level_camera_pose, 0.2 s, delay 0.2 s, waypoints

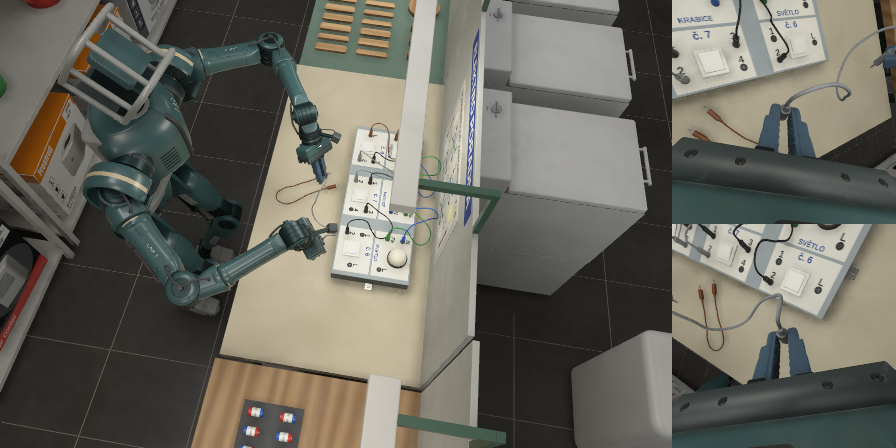R -9 1366 666, 30 88 36, 47 19 -86, 12. L -4 1361 887, 24 84 -49, -61 -26 -75, 11. Base. Camera 1572, 3 88 47, 100 -3 0
R498842417530588536547519414012 L499840472524584451439474425011 B500500500

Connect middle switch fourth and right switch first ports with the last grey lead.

R518849429535586536554513417000 L512848474524584451439474425000
